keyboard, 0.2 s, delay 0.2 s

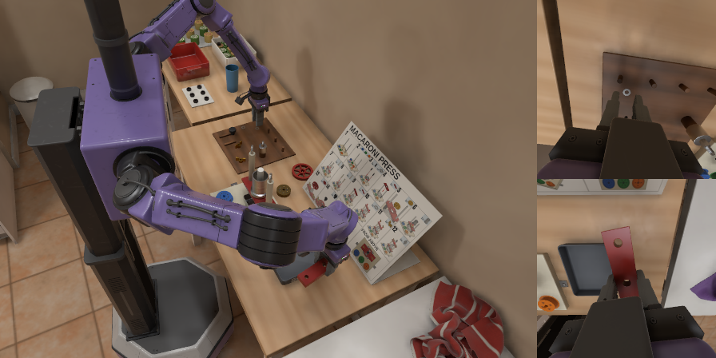R 200 934 538, 0 100 0, 59 0 -81, 36. L 3 995 1228, 0 100 0, 43 0 -90, 26. Base. Camera 1825, 4 74 67, 100 -5 0

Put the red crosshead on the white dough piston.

R> a19 r34 w29 q8 j1 x10
